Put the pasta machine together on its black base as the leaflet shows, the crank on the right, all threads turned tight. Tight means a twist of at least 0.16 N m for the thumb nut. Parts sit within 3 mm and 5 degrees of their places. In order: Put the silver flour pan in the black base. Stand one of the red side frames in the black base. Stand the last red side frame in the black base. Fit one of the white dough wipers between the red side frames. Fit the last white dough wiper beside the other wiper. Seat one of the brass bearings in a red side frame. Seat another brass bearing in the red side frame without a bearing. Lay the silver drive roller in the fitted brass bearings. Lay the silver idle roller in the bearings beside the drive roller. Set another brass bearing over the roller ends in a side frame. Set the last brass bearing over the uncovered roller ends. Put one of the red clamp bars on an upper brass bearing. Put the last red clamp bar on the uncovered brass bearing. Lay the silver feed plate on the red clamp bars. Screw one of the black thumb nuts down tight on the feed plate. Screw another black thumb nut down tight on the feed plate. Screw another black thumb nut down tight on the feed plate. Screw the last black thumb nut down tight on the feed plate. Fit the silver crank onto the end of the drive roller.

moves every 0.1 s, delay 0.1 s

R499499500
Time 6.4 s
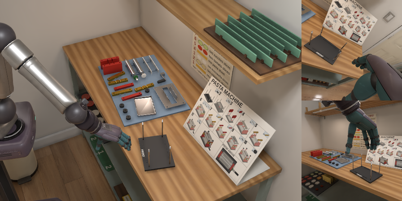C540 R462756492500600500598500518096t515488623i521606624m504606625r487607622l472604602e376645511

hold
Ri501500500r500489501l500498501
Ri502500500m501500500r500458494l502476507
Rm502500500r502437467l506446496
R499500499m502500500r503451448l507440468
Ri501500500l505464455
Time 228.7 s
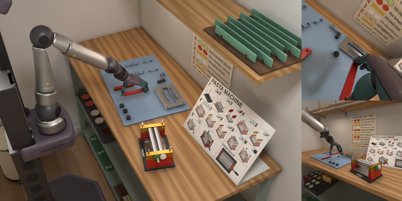C540 R478788616499600502593500536096t515486621i521612622m504612623r488603621l472602603e384687581

R521465439502506501500
R521468437502506501500
R522470436502506501500t497508501i499489503m501492501
R522475434502506500500
R523479433502506500500e512501507
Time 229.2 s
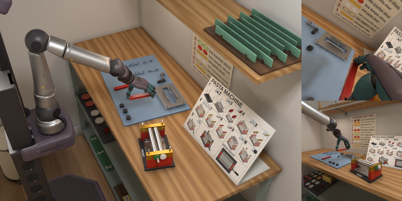C540 R487776593498600505596500529096t515485621i521612621m504612623r488603621l472602603e383686573

R523485432502506500500
R524491432502507501500
R524500433502507500500
R522508436503506500500t500508502
R516517451502505500500
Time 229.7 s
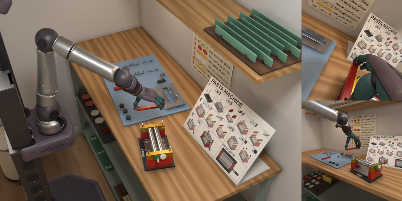C540 R498773563498600509598500519096t514485621i521612621m505612623r488603621l472602603e396688578

R510522468
R504518485
hold
hold
hold
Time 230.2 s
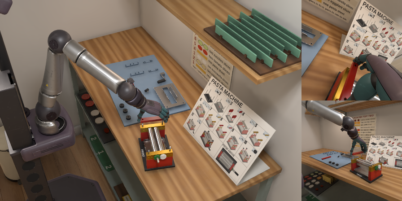C540 R501779555498599510599500517096t515485621i521611621m505611623r488603621l472602603e404690579

hold
hold
hold
R499500500
R498500501
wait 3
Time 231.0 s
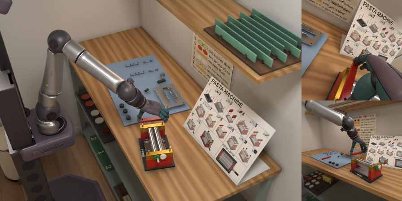C540 R500779555498599510599500516096t515485621i521611621m505611623r488603621l472602603e404690579

hold
R500501499
R500504499499500501500
R500507499
R500509500
R499512500e507503504
R499515500500500499500
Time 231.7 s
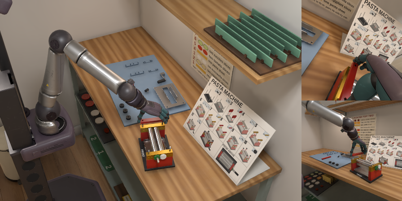C540 R501781555497600509599501516096t515485621i521611621m505611623r488603621l472602603e406691579

R499513499499500499500
hold
hold
hold
hold
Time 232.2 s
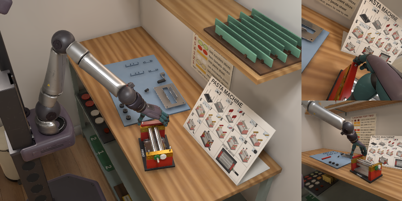C540 R501785555498600508599501516096t515485621i521611621m505611623r488603621l472602603e407691580

R499501500499500499500
R498504500497500498500
R497506500496500497500
R497507500
R498505500498500498500
hold
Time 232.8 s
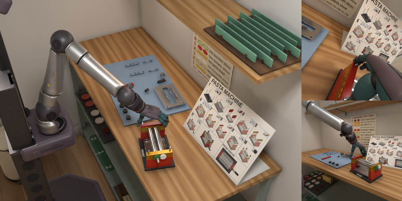C540 R500787555501600505599499517096t515485621i521612621m505611623r488603621l472602603e406691580

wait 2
Rt499507501i500493503m500494501
Rt500502501i500498501m500498501
Rt500499499i500501499m500501499r500501500l500501499
Rt500497498i500502498m500503498r500504500l500503498
Rt499496498i500505497m500505497r500506499l500506497
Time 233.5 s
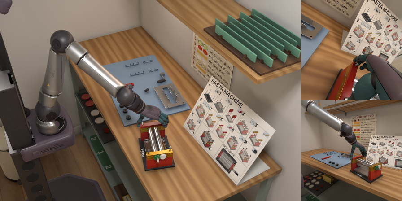C540 R500788556501600504599498516096t515483620i521614620m504613622r488605621l472603602e406691580

Rt499493496i500506496m500506496r500513493l500510493
Rt498495497i500503497m500504497r500511493l500509493
Rt498497498i500501499m500501498r500508495
Rt501499499l500503498
hold
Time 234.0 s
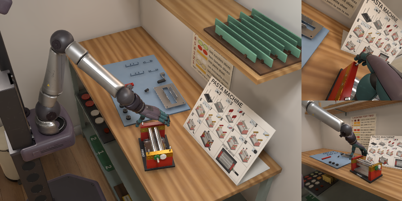C540 R500788555501600504599498516096t515476616i521618617m504618618r488619614l472615594e406691580

R499498500
R499493500i500499500
R499486500
R498472502
R496460508
R490457523500499500500
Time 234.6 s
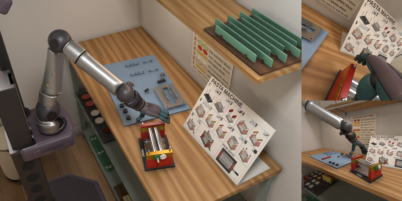C540 R500783556501600504599498517096t515476616i521617617m504618618r488619614l472615594e404690580

R484463539499498500500
R478477553499496500500
R476489560499496500500
R475497562500496500500
R474502564500496500500
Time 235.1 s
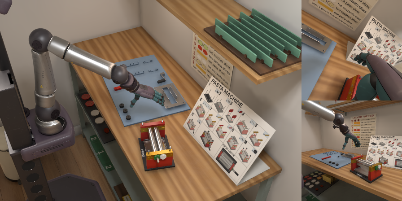C540 R492771577501600503598498521096t515476616i521617617m504618618r488619614l472615594e384685573

R474505564500495500500
R474507564500495500500
R475509563499496501500
R475511563499496501500
R475513563499496500500
